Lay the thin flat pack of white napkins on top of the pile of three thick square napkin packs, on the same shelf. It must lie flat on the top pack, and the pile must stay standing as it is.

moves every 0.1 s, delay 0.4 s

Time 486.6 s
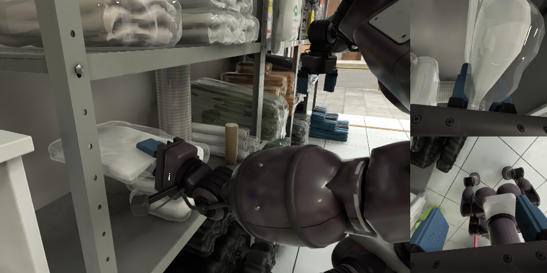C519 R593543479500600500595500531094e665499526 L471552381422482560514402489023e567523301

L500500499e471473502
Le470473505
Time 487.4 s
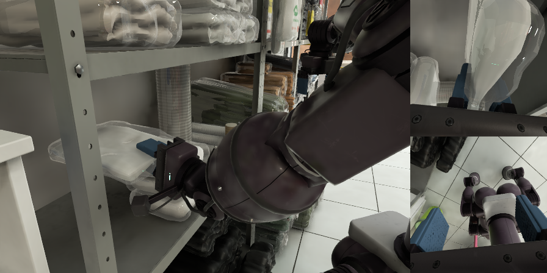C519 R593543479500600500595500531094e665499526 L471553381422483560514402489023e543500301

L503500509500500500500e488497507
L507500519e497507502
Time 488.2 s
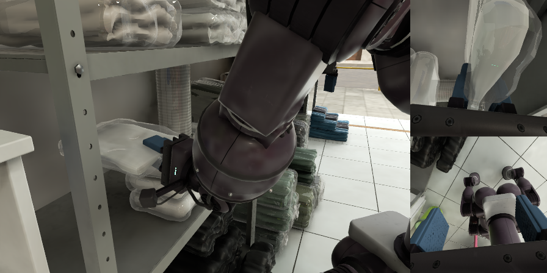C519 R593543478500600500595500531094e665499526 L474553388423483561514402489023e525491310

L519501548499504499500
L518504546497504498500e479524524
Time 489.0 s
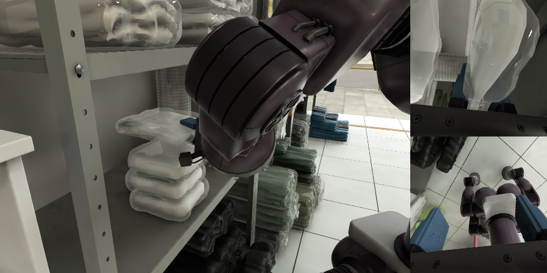C519 R593543478500600500595500531094e665499526 L490555427427491568506400494023e512512324

hold
hold
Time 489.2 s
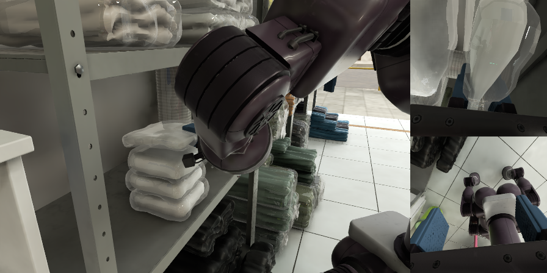C519 R593543478500600500595500531094e665499526 L490561430428503569498400502023e509513327

L500499500
hold
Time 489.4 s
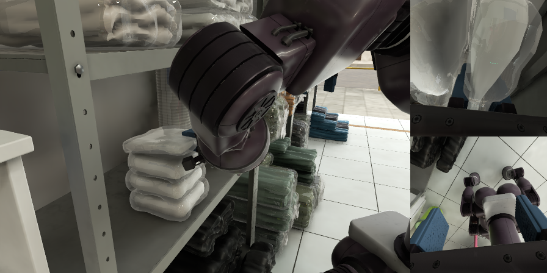C519 R593543478500600500595500531094e665499526 L490564430428510569493400507023e508512328

hold
hold
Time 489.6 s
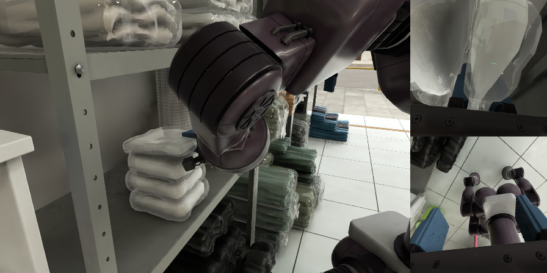C519 R593543478500600500595500531094e665499526 L490564430428510569492401507023e508512328

hold
hold
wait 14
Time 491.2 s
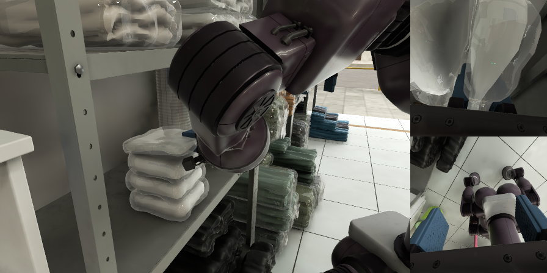C519 R593543478500600500595500531094e665499526 L490564430428510569492401507023e508512328

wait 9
L498497501495500495514
L496494503490500490527
L495492505489500488500
L495493504489500488537e478454522
L496494504490500490500e477452528
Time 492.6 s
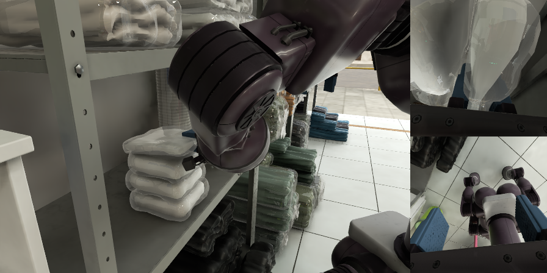C519 R593543478500600500595500531094e665499526 L490564430428510569492401507023e508512328

L498496503491500491536e481456530
L505496497492504493500e494464512
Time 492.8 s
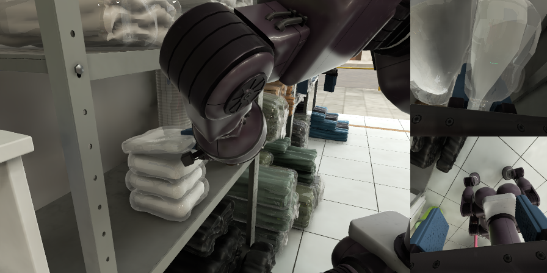C519 R593543478500600500595500531094e665499526 L489563431429520568485402514023e505505330

L513496489494509494513e507473493
L518498484498510497500e514486480
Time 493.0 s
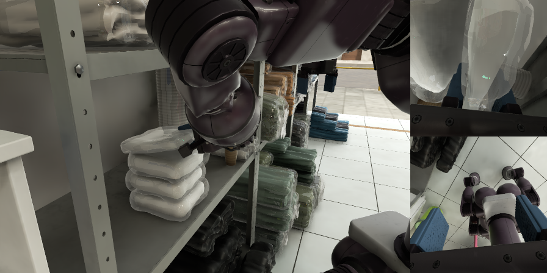C519 R593543478500600500595500531094e665499526 L488562431432532566477405522038e500496334

L520501482501509501500e517499474
L520505478506508505500
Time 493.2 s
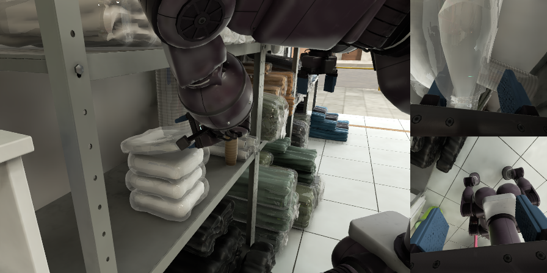C519 R593543479500600500595500531094e665499526 L488561432434541563471409528067e496486340

L522507475510508507500
L524508473512508508500
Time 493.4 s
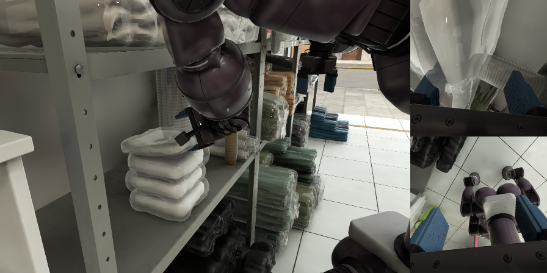C519 R593543479500600500595500531094e665499526 L491560430440547565468412535080e497480339

L523508474512507508500
L520508478510506507500
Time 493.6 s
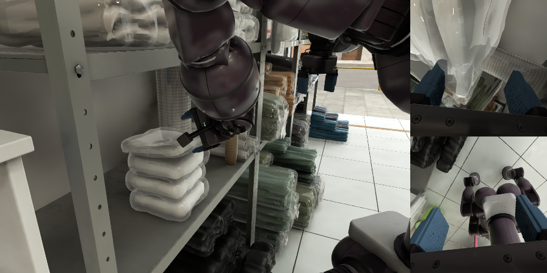C519 R593543478500600500595500531094e665499526 L495560426445547569471412537080e501479334

L516506483508505505500
L509503491505504503500
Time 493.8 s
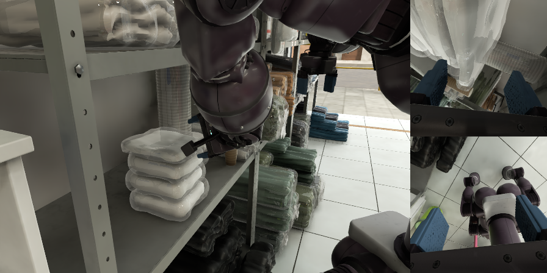C519 R593543479500600500595500531094e665499526 L499562421447539575477408532080e507484325

hold
hold
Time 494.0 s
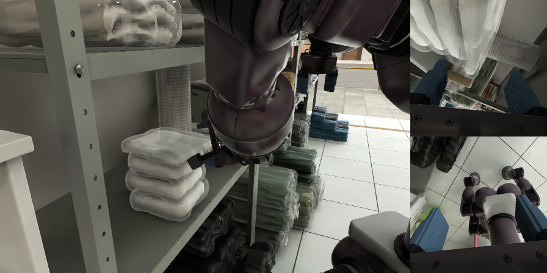C519 R593543478500600500595500531094e665499526 L504564415449529581484404524080e516490316

L499500500
L500500500
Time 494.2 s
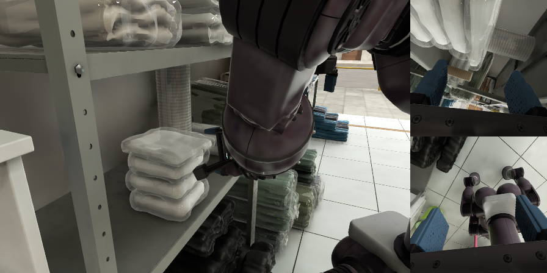C519 R593543478500600500595500531094e665499526 L508565411451522584489402519080e522493312

hold
hold
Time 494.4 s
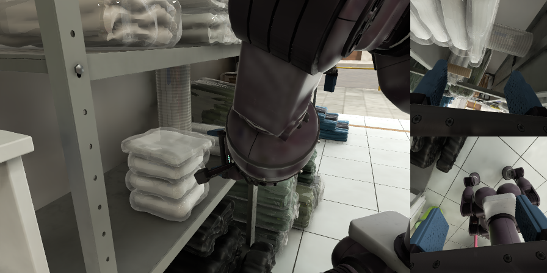C519 R593543478500600500595500531094e665499526 L509565410452520585490402518080e522493312

hold
hold
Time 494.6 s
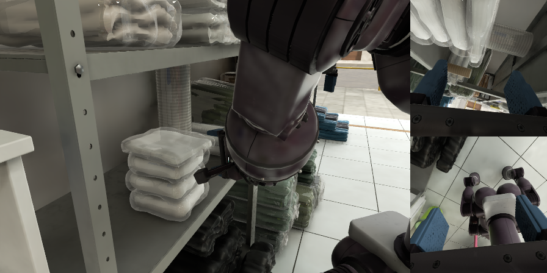C519 R593543478500600500595500531094e665499526 L509565410452520586490402518080e522493312

hold
hold
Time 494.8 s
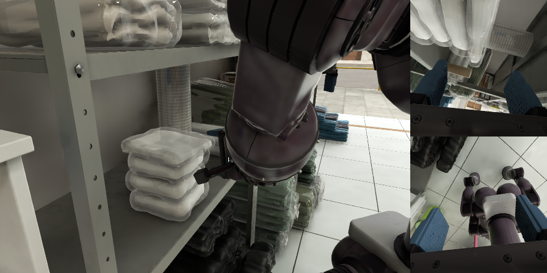C519 R593543478500600500595500531094e665499526 L509565410452520586490402518080e522493312

hold
hold
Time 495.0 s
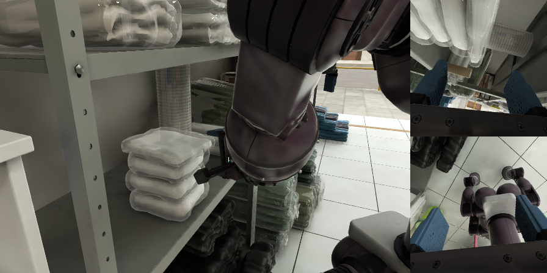C519 R593543478500600500595500531094e665499526 L509565410452520586490402518080e522493312

hold
hold
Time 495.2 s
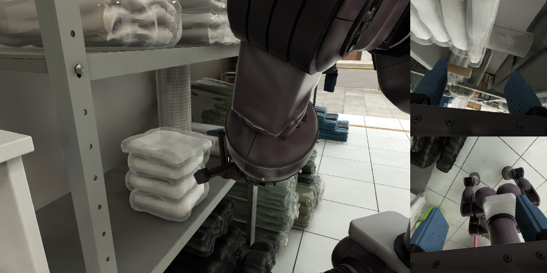C519 R593543478500600500595500531094e665499526 L509565410452520586490402518080e522493312

done
